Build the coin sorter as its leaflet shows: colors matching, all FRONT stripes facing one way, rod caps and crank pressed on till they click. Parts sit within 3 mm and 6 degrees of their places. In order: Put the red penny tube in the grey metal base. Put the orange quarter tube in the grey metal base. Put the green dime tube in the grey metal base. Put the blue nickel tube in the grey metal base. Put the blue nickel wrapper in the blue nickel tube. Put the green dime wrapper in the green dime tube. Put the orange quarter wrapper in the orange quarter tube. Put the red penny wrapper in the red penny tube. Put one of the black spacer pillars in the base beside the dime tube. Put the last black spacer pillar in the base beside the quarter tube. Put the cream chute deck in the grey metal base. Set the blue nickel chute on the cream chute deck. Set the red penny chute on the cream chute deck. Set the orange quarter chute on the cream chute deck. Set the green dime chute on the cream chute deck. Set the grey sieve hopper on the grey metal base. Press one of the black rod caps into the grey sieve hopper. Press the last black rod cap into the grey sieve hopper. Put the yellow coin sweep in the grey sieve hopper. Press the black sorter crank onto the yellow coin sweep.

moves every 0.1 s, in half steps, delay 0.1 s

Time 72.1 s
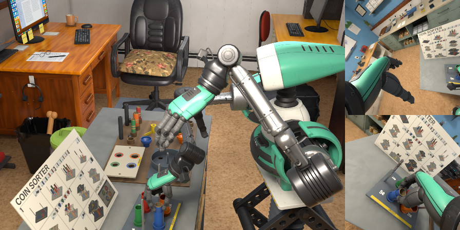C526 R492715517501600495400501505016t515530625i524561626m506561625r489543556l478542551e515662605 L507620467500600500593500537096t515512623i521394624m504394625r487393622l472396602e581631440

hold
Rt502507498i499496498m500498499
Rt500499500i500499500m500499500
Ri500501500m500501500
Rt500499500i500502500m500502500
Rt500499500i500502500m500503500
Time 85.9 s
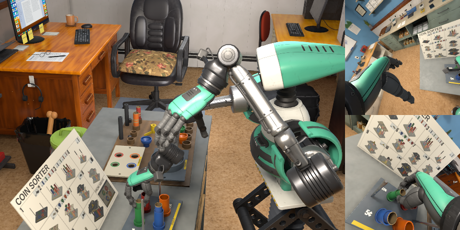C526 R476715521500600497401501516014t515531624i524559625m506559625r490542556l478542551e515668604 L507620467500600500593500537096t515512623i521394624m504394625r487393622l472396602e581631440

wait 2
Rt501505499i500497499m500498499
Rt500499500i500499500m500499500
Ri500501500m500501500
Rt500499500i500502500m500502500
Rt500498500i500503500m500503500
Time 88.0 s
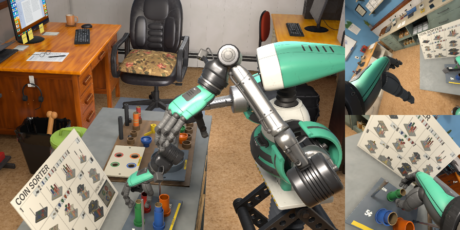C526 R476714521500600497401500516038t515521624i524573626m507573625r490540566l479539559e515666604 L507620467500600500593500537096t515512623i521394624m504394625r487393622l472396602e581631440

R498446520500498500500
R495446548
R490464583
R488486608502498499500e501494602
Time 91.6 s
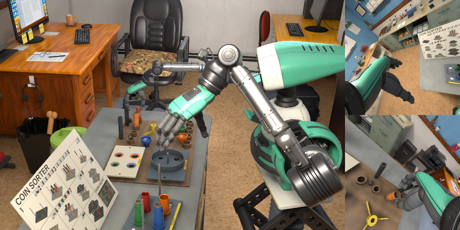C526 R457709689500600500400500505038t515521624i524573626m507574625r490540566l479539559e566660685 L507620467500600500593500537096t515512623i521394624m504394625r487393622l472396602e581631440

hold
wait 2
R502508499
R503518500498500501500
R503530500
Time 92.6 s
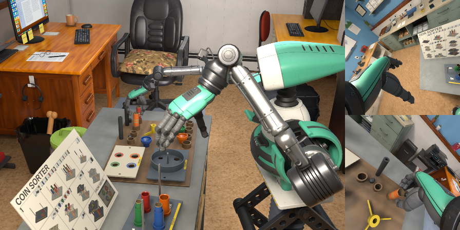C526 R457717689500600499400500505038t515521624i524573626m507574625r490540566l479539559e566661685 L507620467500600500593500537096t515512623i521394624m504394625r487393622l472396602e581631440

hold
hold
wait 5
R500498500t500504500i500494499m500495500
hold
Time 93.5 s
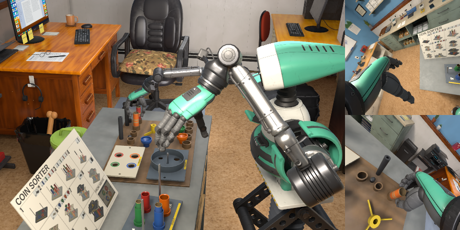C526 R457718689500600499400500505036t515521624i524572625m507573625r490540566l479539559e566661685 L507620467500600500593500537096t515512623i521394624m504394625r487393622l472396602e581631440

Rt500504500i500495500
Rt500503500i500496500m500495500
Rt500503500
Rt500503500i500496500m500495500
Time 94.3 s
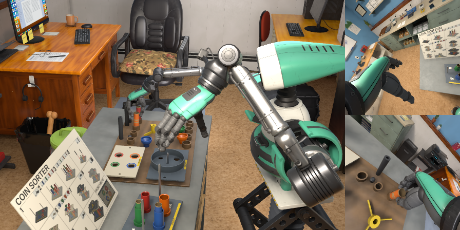C526 R457718689500600499400500505023t515525624i524564625m507562626r490540566l479539559e566661685 L507620467500600500593500537096t515512623i521394624m504394625r487393622l472396602e581631440

Rt501512497i499496499m499498498r500500497l501500497
Rt500506499i500497499m500498499
R500494500t500506499i500496499r500500497
R500482500t500506499m500497499r500500497l500500498
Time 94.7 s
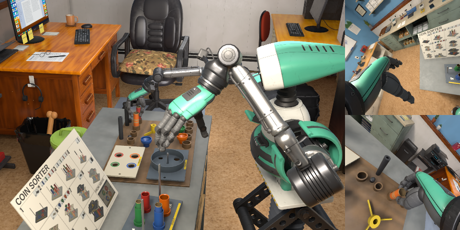C526 R457718689500600499400500505022t515527624i524564625m507564625r490540563l479539557e566661685 L507620467500600500593500537096t515512623i521394624m504394625r487393622l472396602e581631440

R502462496t501508498i499495499m500495499l500500498
R502442490t501509498i499494499r500500497l500500498
R509434470r500500497l501501498
R515438436i499494498l500501498
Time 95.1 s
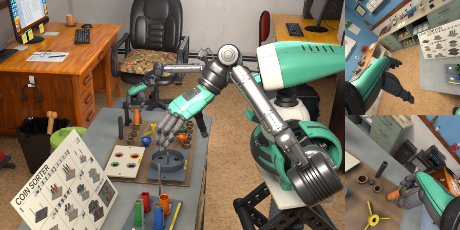C526 R458707686499600499400499505021t515528624i524563626m507563626r491540560l479540554e567660685 L507620467500600500593500537096t515512623i521394624m504394625r487393622l472396602e581631440

R520448408t501510498m499495498r500501498l500501498
R524456397t501512497i499494498r499501498l500501498
R526462393499500498500
R526466393m500495498r500501499l500501499
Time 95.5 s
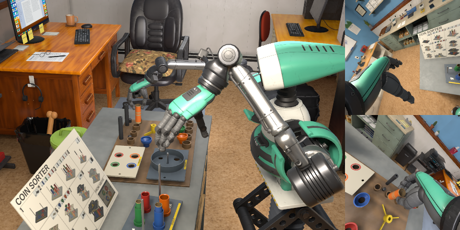C526 R463698666499600500400499505020t515528624i524563625m506562625r490541557l479541552e570658686 L507620467500600500593500537096t515512623i521394624m504394625r487393622l472396602e581631440

R525466392
R525464392r500501499
R526464390
R526466390e464496491
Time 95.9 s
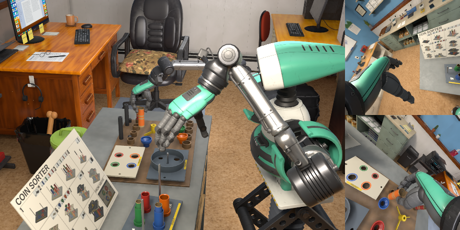C526 R468691646499600499400499505020t515528624i524563625m506562625r490542556l478542551e568658685 L507620467500600500593500537096t515512623i521394624m504394625r487393622l472396602e581631440

R525466392e456492487
R525466392e448490481
R526470390
R525470389
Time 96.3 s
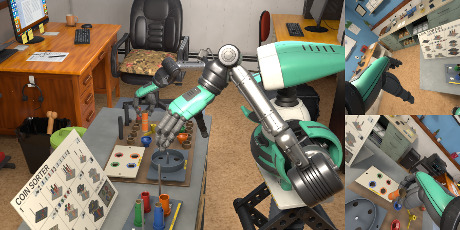C526 R475683621499600499400499505020t515528624i524563625m506562625r490542556l478542551e556657681 L508621467500600500593500537096t515512623i521394624m504394625r487393622l472396602e581631440

R525472389
R526474390
R526474390e425482443
R528474389e427476436
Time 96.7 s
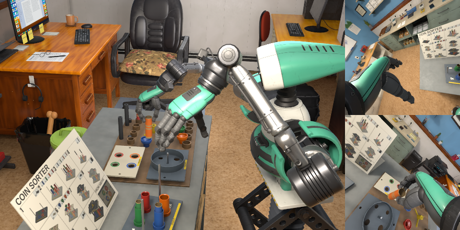C526 R480678598499600499400499505020t515528624i524563625m506562625r490542556l478542551e541655671 L507620467500600500593500537096t515512623i521394624m504394625r487393622l472396602e581631440

R528476389e429476429
R528478389e433476421
R528482389e437476414
R527480388e444472406
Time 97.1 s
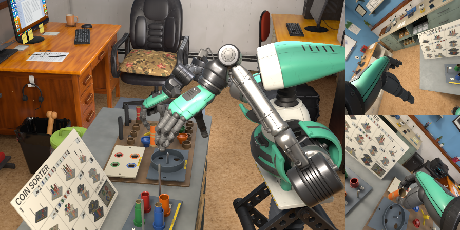C526 R486674578500600499400500505020t515528624i524563625m506562625r490542556l478542551e530651660 L507621467500600500593500537096t515512623i521394624m504394625r487393622l472396602e581631440

R527482388e458452408
R528488386e471440405 Le500502500
R528494389e480442403
R528506389e480470400
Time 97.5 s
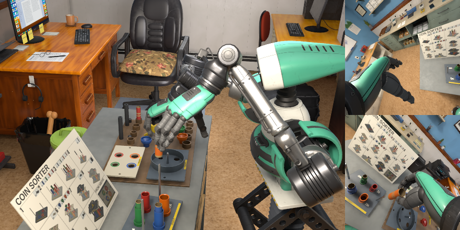C526 R492671551500600500400500505020t515528624i524563625m506562625r490542556l478542551e520639635 L507621467500600500593500537096t515512623i521394624m504394625r487393622l472396602e581631440

R524528403e482496409
R518566428e484520433
R510584458e488532463
R504590483e490536485
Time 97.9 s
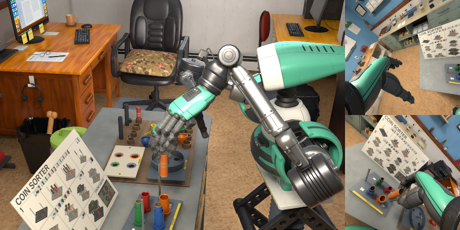C526 R496682535500600500400500505020t515528624i524563625m506562625r490542556l478542551e516641620 L507621466500600500593500537096t515512623i521394624m504394625r487393622l472396602e581631440

R502576499
R501552502500500500500
R501526502
R500512500
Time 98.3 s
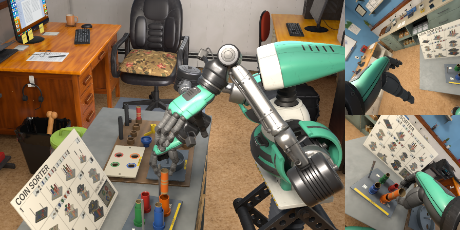C526 R496694535500600500400500505020t515528624i524563625m506562625r490542556l478542551e515646620 L507620467500600500593500537096t515512623i521394624m504394625r487393622l472396602e581631440

R500504500
hold
hold
R500500500
R500500500
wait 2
R500500503
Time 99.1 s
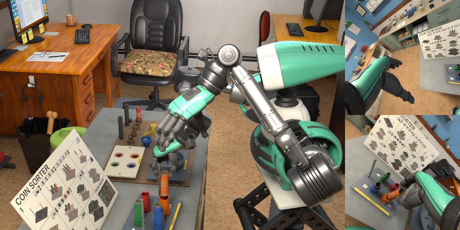C526 R497695535500600500400500505020t515528624i524563625m506562625r490542556l478542551e515646620 L507620467500600500593500537096t515512623i521394624m504394625r487393622l472396602e581631440

R498504504
R498508504499500498500
R498510501
R498512501
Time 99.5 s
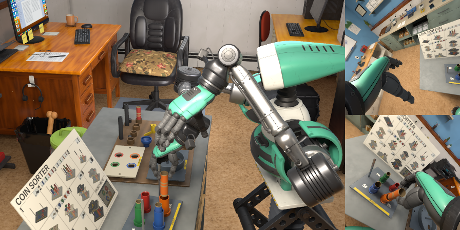C526 R496696535501600499400501505020t515528624i524563625m506562625r490542556l478542551e515647620 L507620467500600500593500537096t515512623i521394624m504394625r487393622l472396602e581631440

R498512501
R501512502
R501510502
R500510500
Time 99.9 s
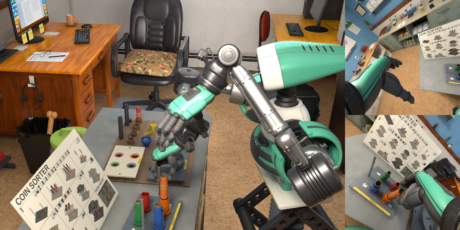C526 R496699535501600499400501505020t515528624i524563625m506562625r490542556l478542551e515648621 L507620467500600500593500537096t515512623i521394624m504394625r487393622l472396602e581631440

R500508500
R502506499
hold
hold
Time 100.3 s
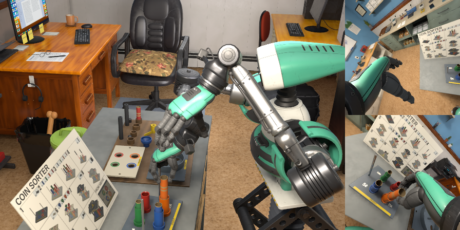C526 R496700535501600499400501505020t515528624i524563625m506562625r490542556l478542551e515649621 L507620467500600500593500537096t515512623i521394624m504394625r487393622l472396602e581631440

hold
R500516500
R500536500
R501556502e497520500
R500564503e497524497
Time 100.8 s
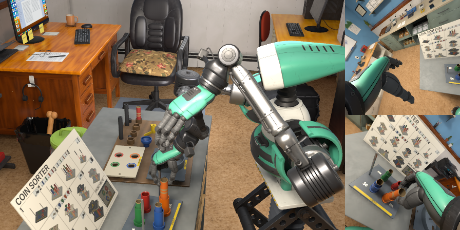C526 R496704535501600499400501505020t515528624i524563625m506562625r490542556l478542551e514651620 L508620467500600500593500537096t515512623i521394624m504394625r487393622l472396602e581631440

R498552501e499520498
R500532500
hold
R501506502
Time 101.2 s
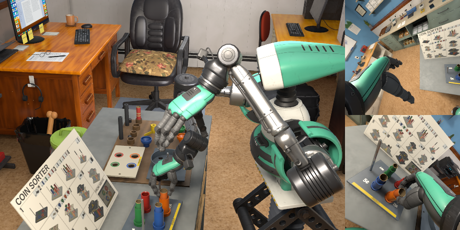C526 R496714535501600499400501505020t515528624i524563625m506562625r490542556l478542551e514655620 L507620467500600500593500537096t515512623i521394624m504394625r487393622l472396602e581631440

hold
hold
R500500500
hold
hold
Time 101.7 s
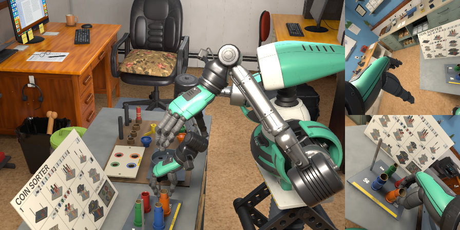C526 R496714535501600499400501505020t515528624i524563625m506562625r490542556l478542551e514655620 L508620467500600500593500537096t515512623i521394624m504394625r487393622l472396602e581631440

hold
R500500500
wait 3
Rr500501500
Rt500505499i499497499m500498499
Rt500499500i500501500m500501500r500499500
Rr500499500
Rt500499500i500502500m500502500
Rt500498500i500502500m500502500
Rt500497500i500503500m500503500
Rt500494500i500506500m500507500r500499502l500500502
Rt500496500r500499506l500499503
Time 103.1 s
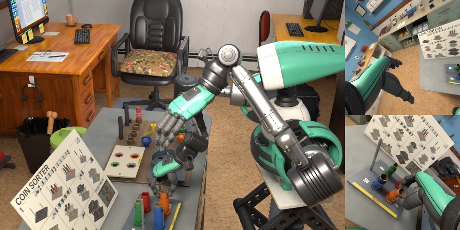C526 R496715535501600499400501505027t515525624i524566625m506565625r490541556l478542551e514655620 L507620467500600500593500537096t515512623i521394624m504394625r487393622l472396602e581631440

Rt500499500m500505500
Rl501498505
R500492500r500500502l500499503
R501480502r500500502l500500503
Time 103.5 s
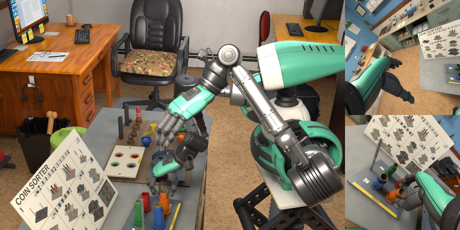C526 R496715535501600499400501505035t515521624i524571625m506572625r490540562l478540555e514655620 L507620467500600500593500537096t515512623i521394624m504394625r487393622l472396602e581631440

R501458504r500500502l500500502
R499436506r500500502
R493418524500502500500r500500502
R489414550l500499501e512460550
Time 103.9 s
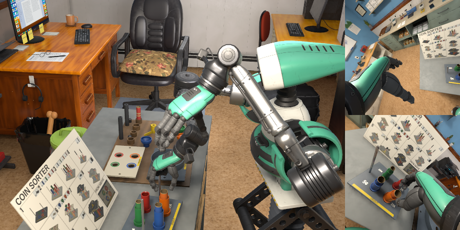C526 R496705536501600499400501505035t515522624i524572625m506572625r490540565l478540559e515650623 L507620467500600500593500537096t515512623i521394624m504394625r487393622l472396602e581631440

R484426578500502500500e519466580
R480446599e527480597
R478470611502502499500l501500500e534496601
R476486613e542508605
